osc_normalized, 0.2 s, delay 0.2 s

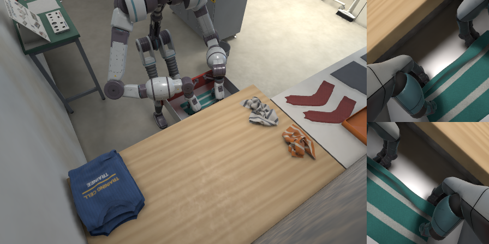R 481 -20 677, -33 -6 -94, 93 16 -34, 41, tips 21 27 153, 30 88 154, 6 88 154. L 477 179 678, -33 4 -94, -94 11 34, 41, tips 22 -27 153, 30 -88 155, 6 -89 155. Base. Camera 1301 -560 1971, -49 28 -83, 50 87 0

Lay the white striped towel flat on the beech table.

[0.035, 0.000, 0.002, 0.013, -0.080, 0.000, 0.32, 0.000, 0.000, 0.000, 0.000, 0.000, 0.000, 0.000, 0.000, 0.000, 0.031, 0.001, 0.001, -0.010, -0.098, -0.001, 0.32, 0.000, 0.000, 0.000, 0.000, 0.000, 0.000, 0.000, 0.000, 0.000, 0.000, 0.000, 0.000]
